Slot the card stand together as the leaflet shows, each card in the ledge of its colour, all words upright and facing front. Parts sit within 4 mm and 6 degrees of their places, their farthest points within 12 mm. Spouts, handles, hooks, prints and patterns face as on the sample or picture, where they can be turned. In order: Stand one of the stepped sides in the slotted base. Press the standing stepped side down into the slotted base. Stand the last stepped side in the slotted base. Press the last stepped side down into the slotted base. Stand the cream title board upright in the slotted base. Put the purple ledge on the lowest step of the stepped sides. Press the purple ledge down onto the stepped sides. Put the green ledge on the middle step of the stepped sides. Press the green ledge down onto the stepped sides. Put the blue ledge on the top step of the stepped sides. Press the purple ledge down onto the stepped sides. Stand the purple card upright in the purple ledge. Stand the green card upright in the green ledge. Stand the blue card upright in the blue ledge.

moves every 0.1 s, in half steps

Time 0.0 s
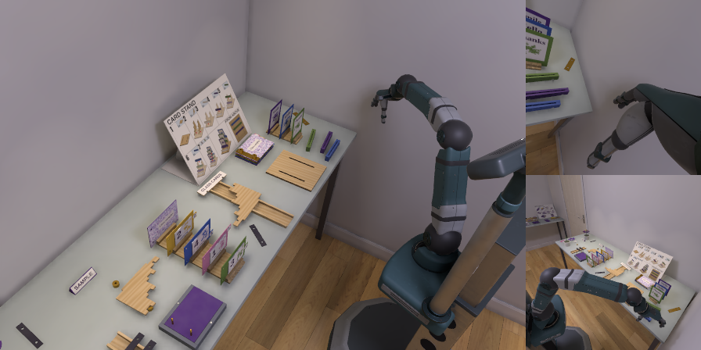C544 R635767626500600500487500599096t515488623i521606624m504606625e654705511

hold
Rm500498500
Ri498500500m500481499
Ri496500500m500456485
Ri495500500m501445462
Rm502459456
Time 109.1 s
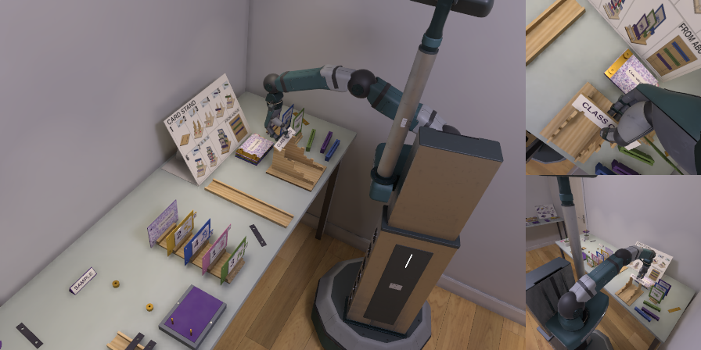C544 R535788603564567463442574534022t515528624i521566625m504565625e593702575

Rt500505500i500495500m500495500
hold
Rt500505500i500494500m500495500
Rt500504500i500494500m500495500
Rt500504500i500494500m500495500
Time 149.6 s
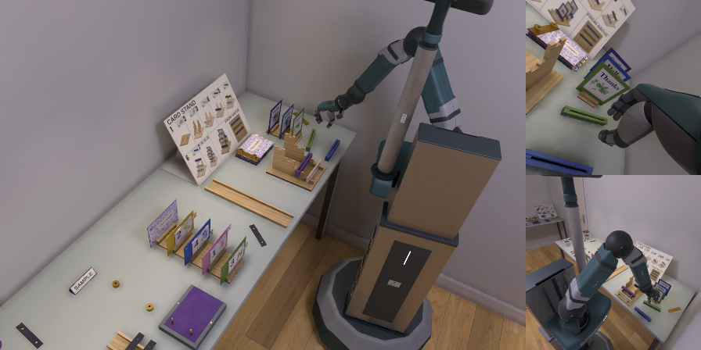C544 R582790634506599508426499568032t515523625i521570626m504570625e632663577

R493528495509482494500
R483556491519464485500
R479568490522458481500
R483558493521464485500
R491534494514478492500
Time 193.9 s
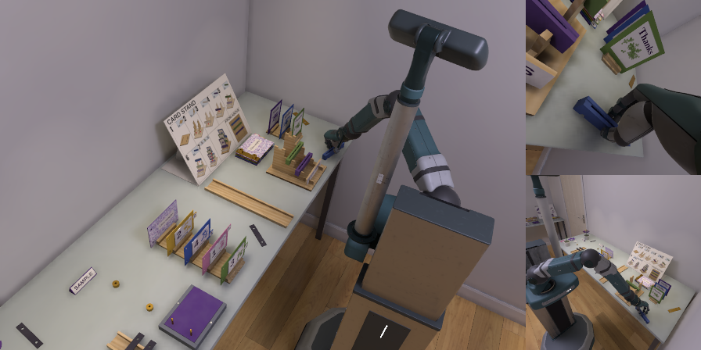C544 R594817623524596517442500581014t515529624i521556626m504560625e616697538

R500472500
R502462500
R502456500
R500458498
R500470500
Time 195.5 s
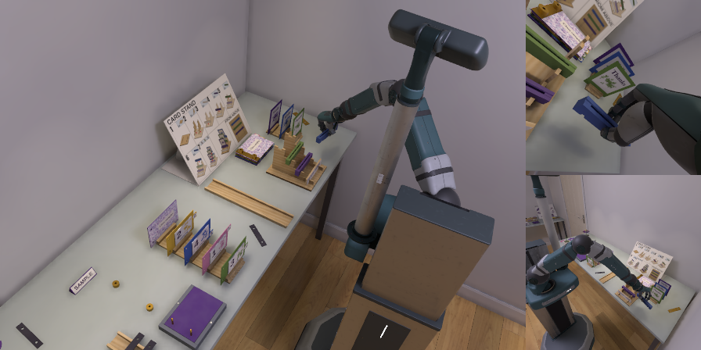C544 R580790620521596520436498577014t515529624i521556626m504560625e612681527

R411448484501488504500
R411448484501490504500
R411448484501490504500
R417450485501490504500
R445468488
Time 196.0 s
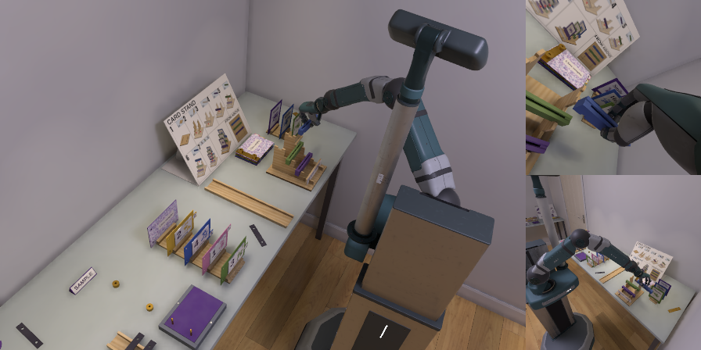C544 R558777617516596523429495570014t515529624i521556626m504560625e606677521

hold
R496500497500498500500
hold
hold
R500498500
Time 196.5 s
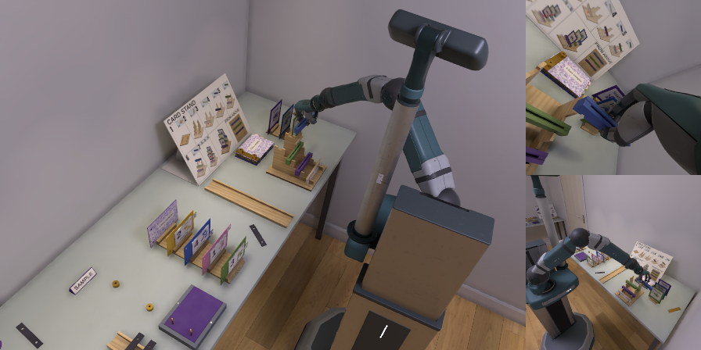C544 R555775616515596523428495569014t515529624i521556626m504560625e605677521

hold
B496500505
R500500500 B486500518
B475499532
R495498493 B471499536
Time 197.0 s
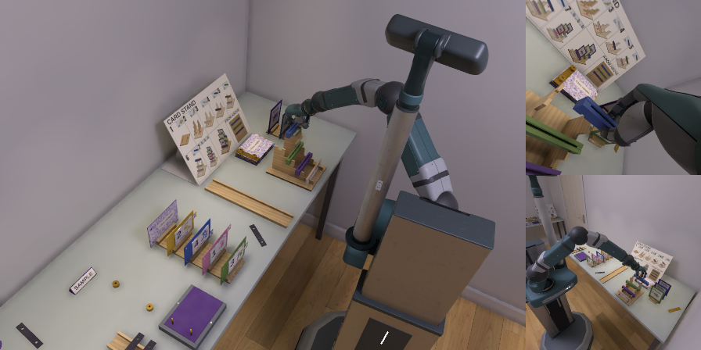C544 R545775608514596524425495566014t515529624i521556626m504560625e599677515

B479500525
hold
R508502510
hold
hold
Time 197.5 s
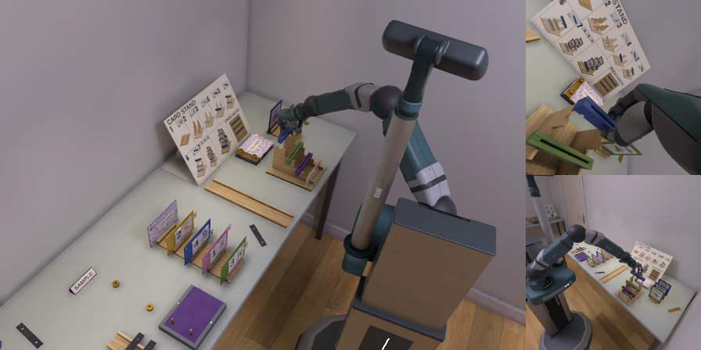C544 R536775600513596525422495562014t515529624i521556626m504560625e594677509

hold
hold
hold
hold
R500510498i499487495
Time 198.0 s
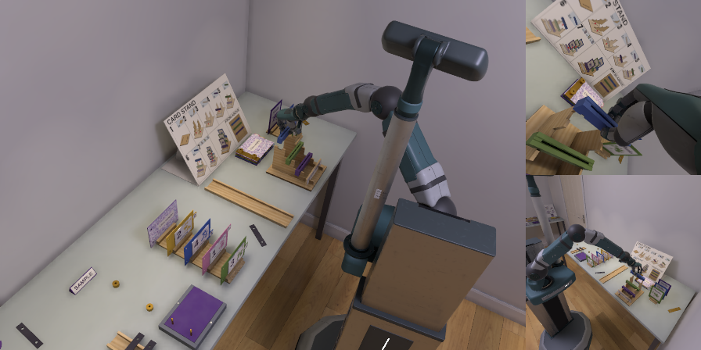C544 R536775600513596525422495562014t515529624i521556626m504560625e594677509

R500522498502500502500
R500528498
R500524498
R500514500
hold
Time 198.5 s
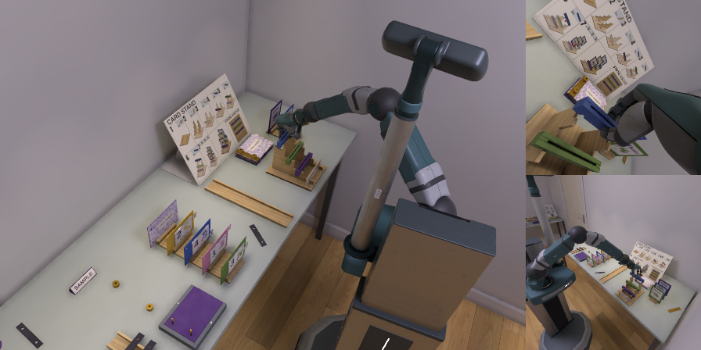C544 R536781600512596525422494562014t515529624i521556626m504560625e593679511

hold
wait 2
R502508502498502500500
R501516504
R500518502498502500500
R500512500
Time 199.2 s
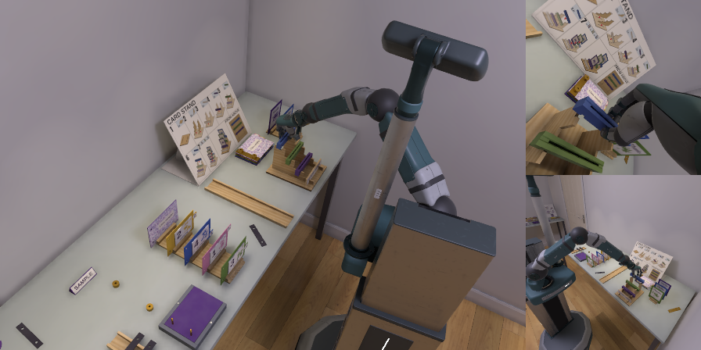C544 R536783600513596524423494563014t515529624i521556626m504560625e592681512

R500508500
R500508500
R500510500
R500510500
R500508500
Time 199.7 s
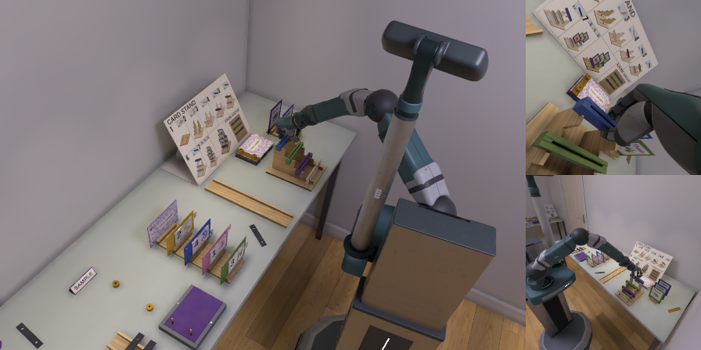C544 R536785600513596524423494563014t515529624i521556625m504560625e592682513

R502508500
hold
hold
hold
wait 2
R500504498502498500500
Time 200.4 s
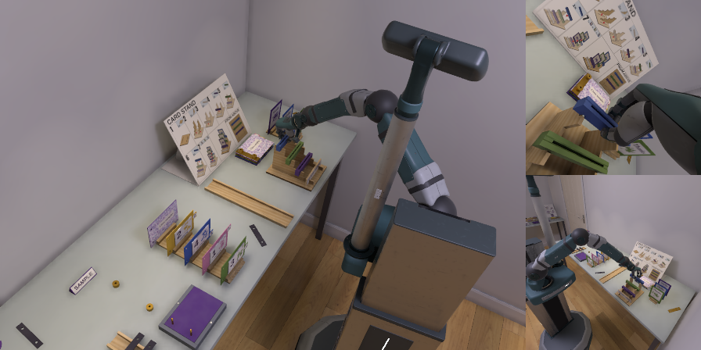C544 R536786600513596524423494563014t515529624i521556626m504560625e592683513

R499504496502496498500
R499506496
R500510498
R500512498
R500514500
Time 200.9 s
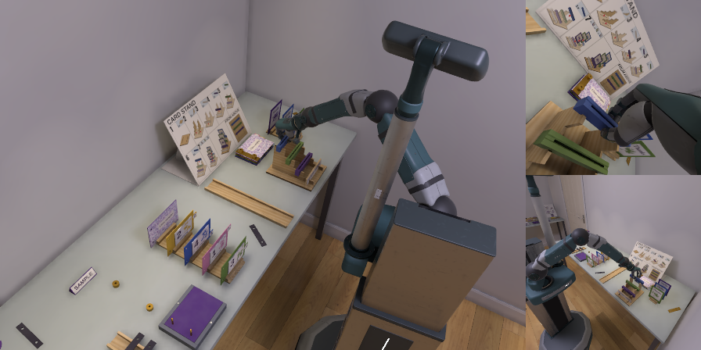C544 R536787600513596526422494562014t514529624i521556626m504560625e592683513

R500516500
R500514500
R500510498
hold
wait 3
R500502498t501507499i499493498m500499500
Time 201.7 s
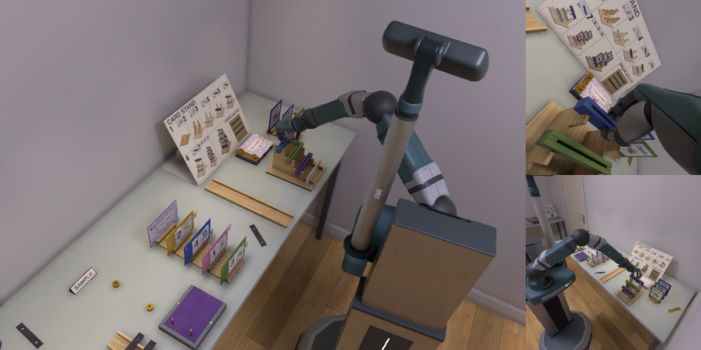C544 R536788600513596526422494562014t514529624i521556626m504560625e591684513

R500500498t501500500i500499500m500499500
R500500500t500498500i500502500m500502500
Rt500496500i500504500m500504500
Rt500490500i500516499m500510500
Rt501489500i500519499m500512500
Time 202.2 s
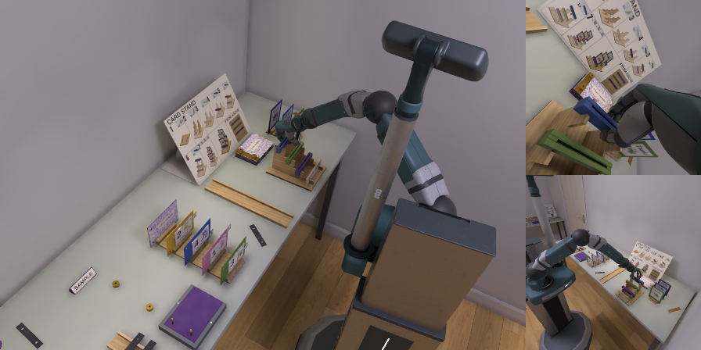C544 R536788600513596525422494562025t514524624i521562626m504565625e591684513

R500496500t501495500i500513499
R500494500i500505500m500505500
R500484498
R500476498
R500464500i500499500
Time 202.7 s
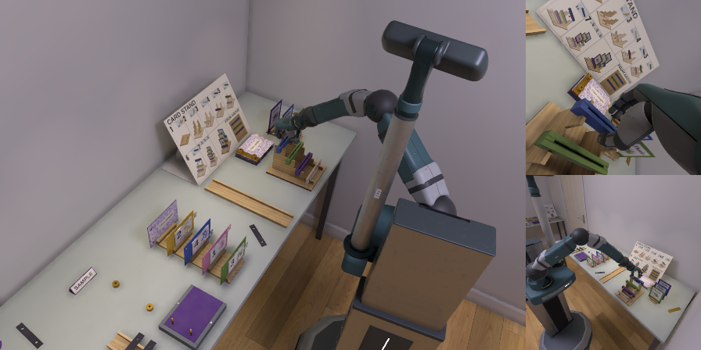C544 R536785600513596525422494562041t515519624i521575625m504574625e592682512

R502462500
R502466500
R502476498
R500486500
hold
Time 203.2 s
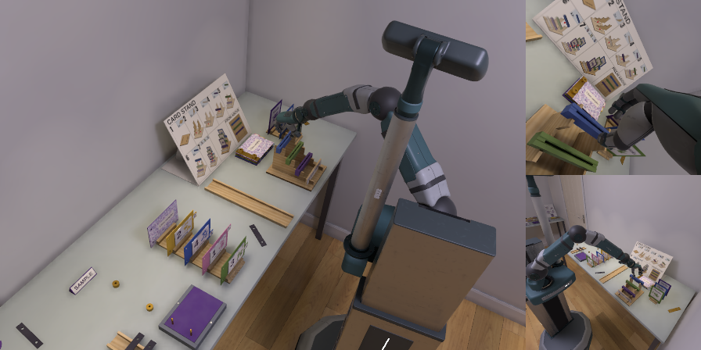C544 R536778600513596525422494562041t515519624i521575625m504574625e593678510

hold
hold
hold
R525508474493510505500t500491500i500510500m500510500
R550516450486520510500
R562518436483526513500
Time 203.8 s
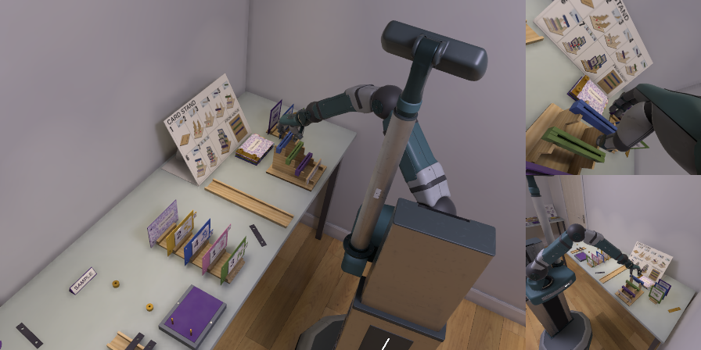C544 R539780596512597522425495565050t515515624i521580625m504580625e595675508

R562518436483528513500
R562520438483528513500
R562520438484528511500
R562520438484528511500
R557518441484526511500
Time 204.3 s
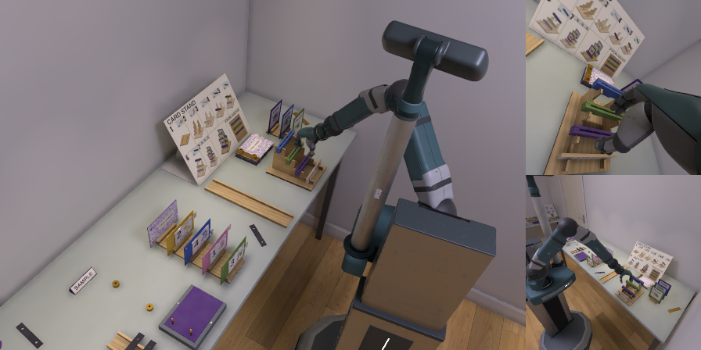C544 R556785578503600505446497584059t515510624i521584625m504584625e602667502

R535510464491516506500
R515504486496506501500
hold
hold
hold
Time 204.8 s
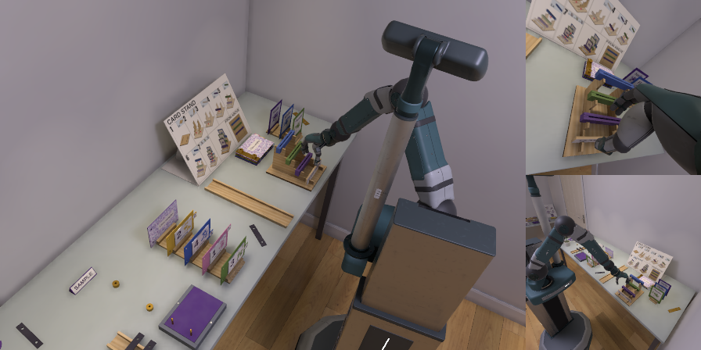C544 R560786573500600500452500588059t515510624i521584625m504584625e603665501

hold
Rt500499500i500501500m500499500
Rt500494501i499506501m500489497
Rt500487501i496514501m501468479
Rt500482499i495517499m501463461
Rt501485498i496513497m501475457
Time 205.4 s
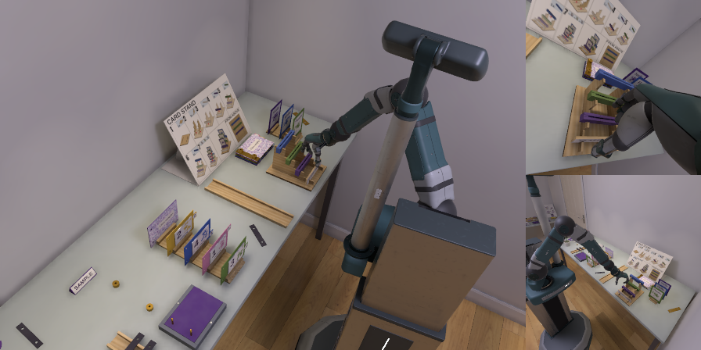C544 R560786573500600500452500588064t515497625i518599626m505553604e604665501

Rm501491475
Rt500496499
Rm500499495
Rm500500496
R500512500t500511501i500489500
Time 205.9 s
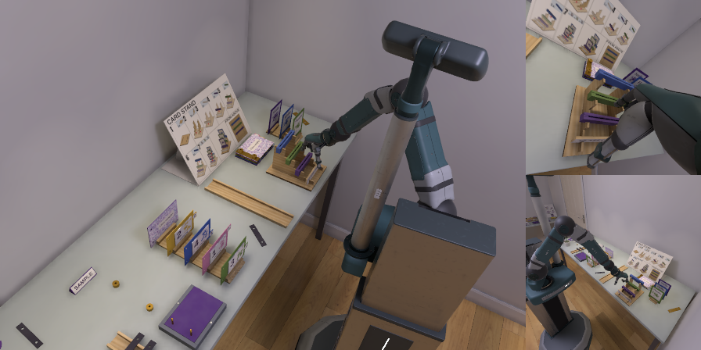C544 R560786573500600500452500588069t515488623i516602625m506544575e604665501

R500534500i499489500
R500548500t500513501
R500546498t500506500i500499500m500500499
R500532498500502502500t500504500i500499500
R500516498t500504500i500494500
